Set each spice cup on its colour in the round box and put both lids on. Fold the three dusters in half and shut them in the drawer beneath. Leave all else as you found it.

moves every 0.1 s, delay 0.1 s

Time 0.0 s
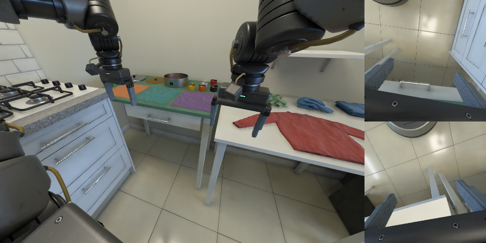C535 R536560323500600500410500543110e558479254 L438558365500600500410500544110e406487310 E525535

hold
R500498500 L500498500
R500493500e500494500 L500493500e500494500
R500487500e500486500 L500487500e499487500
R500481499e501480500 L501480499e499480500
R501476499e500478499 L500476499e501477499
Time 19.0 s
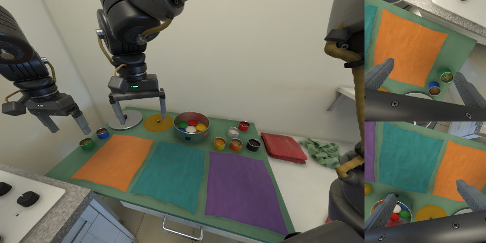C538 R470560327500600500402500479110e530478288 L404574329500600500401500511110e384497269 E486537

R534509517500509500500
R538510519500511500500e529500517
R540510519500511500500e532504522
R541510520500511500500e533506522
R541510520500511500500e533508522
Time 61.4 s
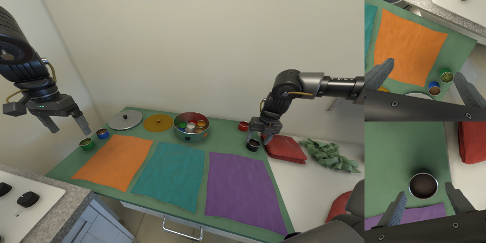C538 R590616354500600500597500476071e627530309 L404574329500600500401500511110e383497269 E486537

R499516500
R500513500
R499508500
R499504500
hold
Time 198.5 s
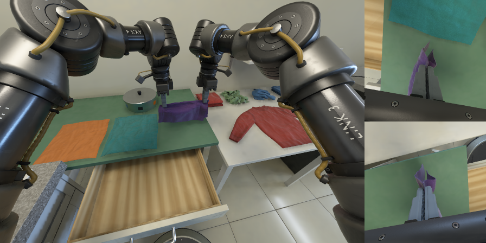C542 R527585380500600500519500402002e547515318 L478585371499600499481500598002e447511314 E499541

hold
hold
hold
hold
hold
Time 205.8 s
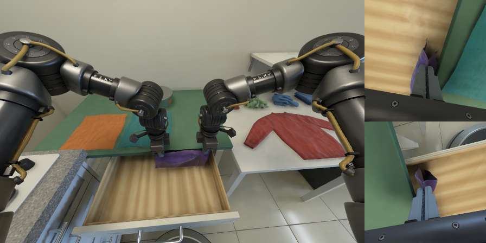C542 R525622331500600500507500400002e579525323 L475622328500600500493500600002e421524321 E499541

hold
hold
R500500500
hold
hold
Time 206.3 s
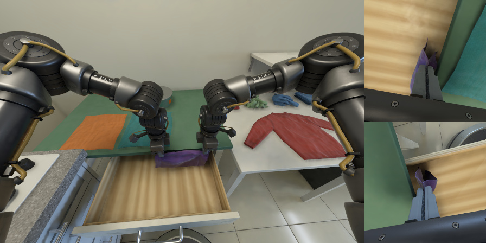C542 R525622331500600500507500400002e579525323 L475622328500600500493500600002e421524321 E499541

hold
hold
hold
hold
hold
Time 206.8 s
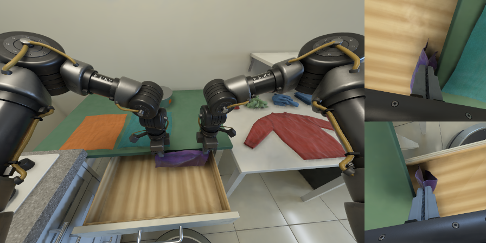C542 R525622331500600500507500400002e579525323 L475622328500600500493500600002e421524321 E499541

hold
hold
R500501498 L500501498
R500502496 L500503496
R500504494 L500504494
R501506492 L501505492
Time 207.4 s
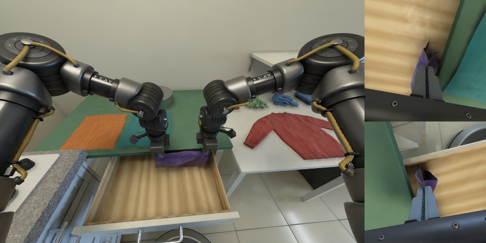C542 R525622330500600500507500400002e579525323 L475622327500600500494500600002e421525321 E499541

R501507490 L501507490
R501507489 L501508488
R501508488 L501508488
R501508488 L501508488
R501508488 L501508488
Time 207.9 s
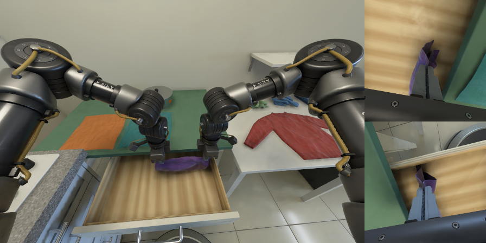C542 R525626325500600500507500400002e579528324 L476626322500600500493500600002e422527322 E499541

R501508488 L501508488
R501508488 L501508488e507502501
R501508488 L501508488e505503502
R501508488 L501508489e506505502
R501508488 L501508488
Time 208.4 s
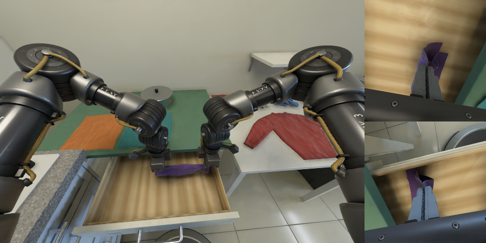C542 R525631319500600500507500400002e578531325 L476631315500600500493500600002e424530323 E499541

R501509488 L500508488
R501508489 L500508488
R501508489e496505502 L501509489
R501508489e496505502 L501509489
R501509488e495506502 L501509488
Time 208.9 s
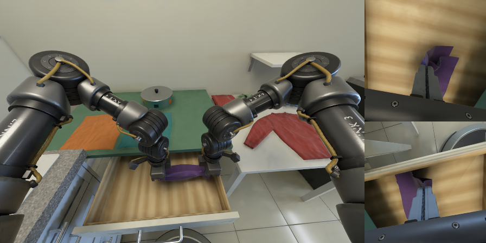C542 R526635313500600500507500400002e576534326 L477635310500600500493500600002e427533325 E499541

R500509489e494507502 L501508488
R500509488e495507503 L501508489
R501509489 L500509489
R501509489 L501509489
R501509489 L501509488
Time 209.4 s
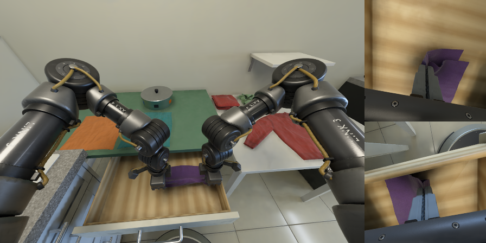C542 R526640307500600500507500400002e574538327 L477640304500600500493500600002e430537326 E499541

R501509489 L501509489
R501509488 L501509489
R501509488 L500509489
R501509489 L500509489
R500508490 L501509489
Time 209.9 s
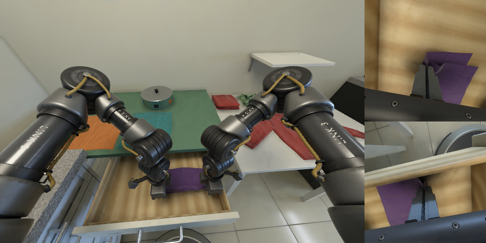C542 R527645301500600500507500400002e571543328 L477645298500600500493500600002e434542327 E499541

R500507491 L501507491
R501505494 L500505494
R501504496 L500503496
R500502498 L500502497
hold
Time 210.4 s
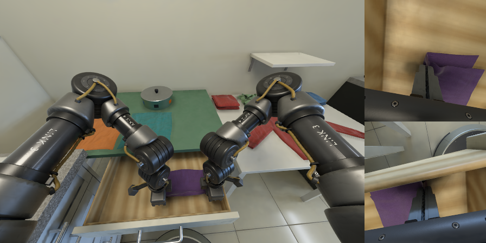C542 R527648298500600500507500400002e568547329 L478648294500600500493500600002e437546327 E499541

hold
hold
R500499500500501500516 L500500500500500501516
hold
R500500500500500500500 L500500500500500500500
hold
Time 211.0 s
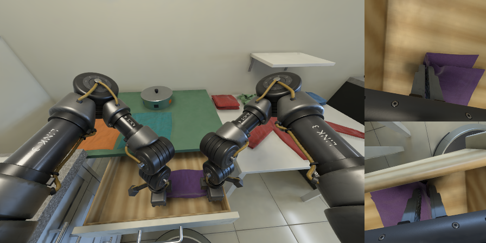C542 R527648297500600500506500400018e568547329 L478648294500600500493500600011e438547327 E499541

hold
hold
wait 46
R501495499 L500495500
R501489499 L500489499
R501483498 L501482498
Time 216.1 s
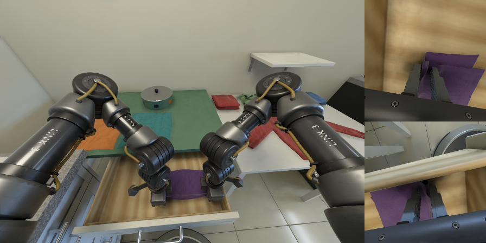C542 R527647297500600500506500400018e568547329 L478647294500600500493500600018e438546327 E499541

R501478498 L501477499
R500473504e506469494 L500473504
R500471510 L500471510
R498472516 L499473517e484470492
R498475521 L498475521e482474492
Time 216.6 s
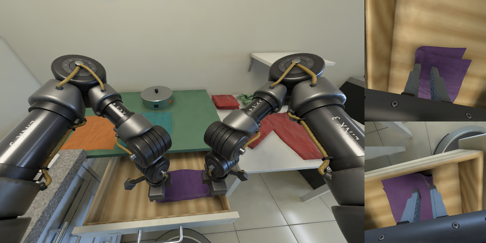C542 R527635299500600500507500400018e570534327 L478635296500600500493500600018e435534325 E499541

R498476524 L498476524
R498477524 L498476524
R498476523 L498476524
R499476523 L498476523
R499475523 L499475523
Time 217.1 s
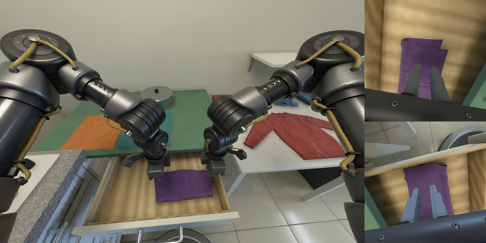C542 R526623310500600500507500400018e578523322 L477622307500600500494500600018e425523321 E499541

R499475523 L499475523
R498475522 L498475522
R498475521 L498475522
R498478518e501485492 L499478519
R499480517e500486492 L499480517
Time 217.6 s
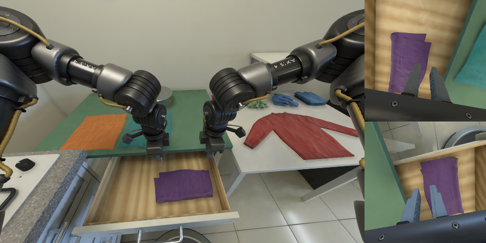C542 R525608323500600500507500400018e582513317 L476608320500600500493500600018e419513316 E499541

R499485513 L499485513
R499490509 L499490509
R500495505 L500495504
hold
R500500500 L500500500
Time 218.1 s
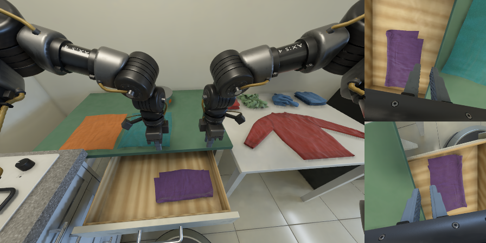C542 R525602328500600500507500400018e582510315 L476602325500600500493500600018e419511314 E499541

Le501496498
hold
hold
L500504498503500500493
L500509497505500500500
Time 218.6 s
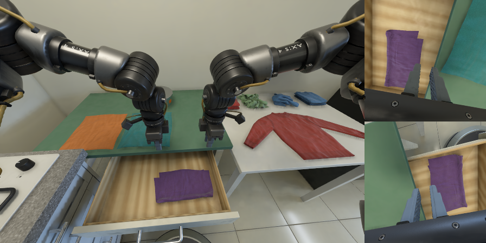C542 R525602328500600500507500400018e581510315 L476602325500600500493500600018e419510314 E499541

L499515495508500501500
L499519494511500501500
L499523492514500501496
L499526491515500501500
L499528491516500501497
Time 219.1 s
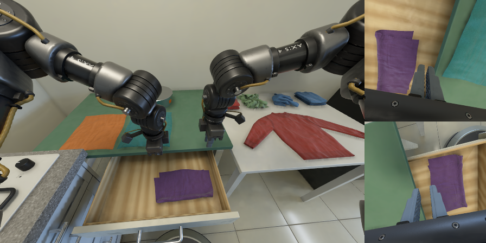C542 R525602328500600500507500400018e581510315 L476610323499599516494484598005e423512316 E499541

L499528491515500501500
L499528493512500501500
L499529496509500501500
L499531499506500500500
L499531501504500500500e521528508
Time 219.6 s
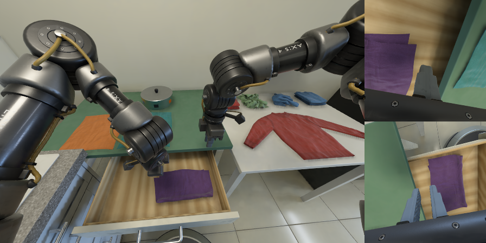C542 R525602328500600500507500400018e581510315 L475627319497592540494460591000e444525322 E499541

L499531503
L499530504
L499528504
L500524504
L500518502
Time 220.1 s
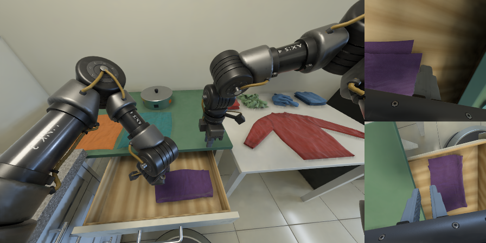C542 R525602328500600500507500400018e581510315 L474641320497591542494458590000e447538325 E499541

L500512501
L500506501
hold
hold
hold
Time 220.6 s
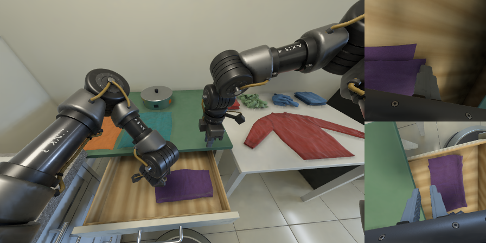C542 R525602328500600500507500400018e581510315 L475647321497591542494458590000e447544326 E499541

L500500499
L500502500
L500503500
L500503500
L500503500
L500503501
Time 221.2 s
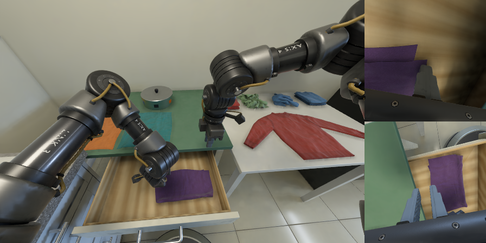C542 R525602328500600500507500400018e581510315 L475648321497591542494458590000e447545326 E499541

L500503501
L499503500
L499503500
L500503500
L500500500
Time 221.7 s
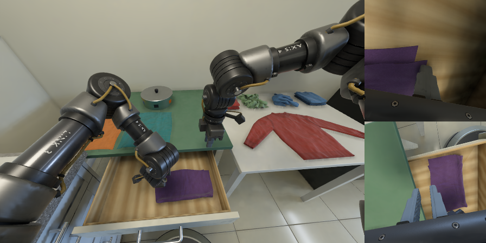C542 R525602328500600500507500400018e581510315 L474650322497591542494458590000e446546326 E499541

hold
hold
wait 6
L500501500
hold
L498501499
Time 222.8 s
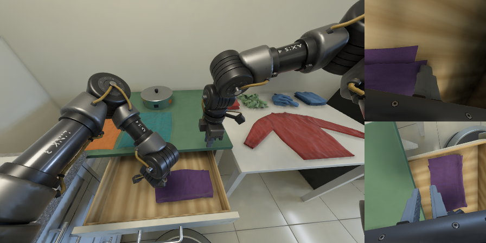C542 R525602328500600500507500400018e581510315 L475650322497591542494458590000e446546326 E499541

L497501498
L496501498
L496501498
L496501497
L496502497
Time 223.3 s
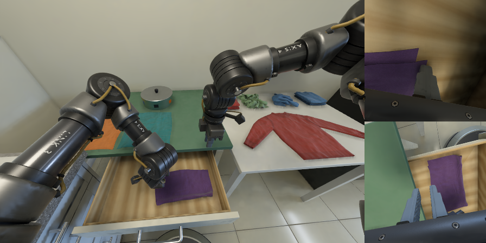C542 R525602328500600500507500400018e581510315 L473650321498591542494458590000e446547326 E499541

L496502497
L496502497
L496502497
L496502497
L496502497
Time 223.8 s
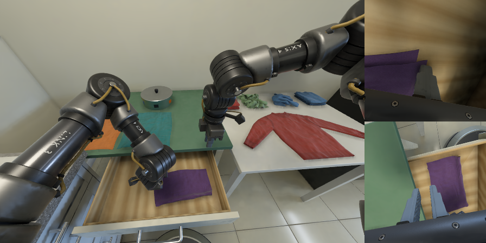C542 R525602328500600500507500400018e581510315 L471650320498590543494457590000e446547327 E499541

L496502497
L496502497
L496502497
L496502497
L496502497
